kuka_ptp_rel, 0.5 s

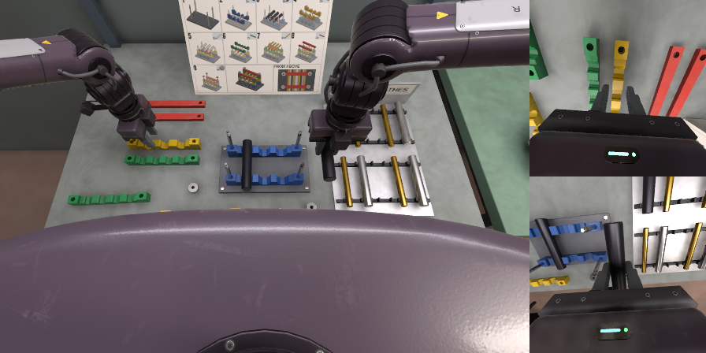R joints 104 41 -113 121 -72 1 -12, 386 -145 157, 0 0 -100, 0 -100 0, 27. L joints 95 52 -126 90 -58 3 39, 482 326 49, 0 0 -100, 100 1 0, 32. Torso joints 835. Base. Head 0 68. Camera 114 0 665, 37 0 -93, 0 -100 0

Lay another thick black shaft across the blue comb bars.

R: PTP_REL {A1 -2.13, A2 -21.07, A3 0.22, A4 -12.22, A5 4.12, A6 2.54, A7 9.34}
R: GRIP(0.2)
L: PTP_REL {A1 0.27, A2 0.11, A3 0.05, A4 0.31, A5 -0.26, A6 -0.04, A7 0.14}
SET_torso({t1 -1.6})
